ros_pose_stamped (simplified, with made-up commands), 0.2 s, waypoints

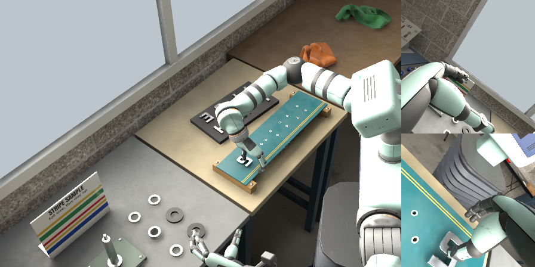R 429 -148 59, 3 -2 -100, -88 47 -4, 58, tips 13 3 104, 18 74 105, 3 74 106. L 432 331 370, 28 -95 -16, -96 -28 -4, 81, tips 13 10 103, 18 -89 104, 3 -89 105. Base. Camera 266 885 1292, 22 -66 -72, -97 -24 -7
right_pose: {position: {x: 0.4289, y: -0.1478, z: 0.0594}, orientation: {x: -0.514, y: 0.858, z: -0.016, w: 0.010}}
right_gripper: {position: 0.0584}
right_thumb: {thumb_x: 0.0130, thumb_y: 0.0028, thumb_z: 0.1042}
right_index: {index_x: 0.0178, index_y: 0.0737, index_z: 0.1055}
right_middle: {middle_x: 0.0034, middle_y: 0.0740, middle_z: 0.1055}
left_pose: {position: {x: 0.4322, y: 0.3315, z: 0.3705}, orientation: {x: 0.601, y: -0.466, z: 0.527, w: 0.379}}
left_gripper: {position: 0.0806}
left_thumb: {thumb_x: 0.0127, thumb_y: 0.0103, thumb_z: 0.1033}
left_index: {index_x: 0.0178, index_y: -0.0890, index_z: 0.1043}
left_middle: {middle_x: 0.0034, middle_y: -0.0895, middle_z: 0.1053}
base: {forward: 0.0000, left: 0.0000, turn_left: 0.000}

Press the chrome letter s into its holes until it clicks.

right_pose: {position: {x: 0.4300, y: -0.1486, z: 0.0522}, orientation: {x: -0.515, y: 0.857, z: -0.001, w: -0.001}}
right_gripper: {position: 0.0434}
right_thumb: {thumb_x: 0.0121, thumb_y: 0.0071, thumb_z: 0.1049}
right_index: {index_x: 0.0177, index_y: 0.0742, index_z: 0.1054}
right_middle: {middle_x: 0.0035, middle_y: 0.0743, middle_z: 0.1055}
left_pose: {position: {x: 0.4343, y: 0.3307, z: 0.3704}, orientation: {x: 0.602, y: -0.467, z: 0.526, w: 0.379}}
base: {forward: 0.0001, left: 0.0001, turn_left: 0.000}
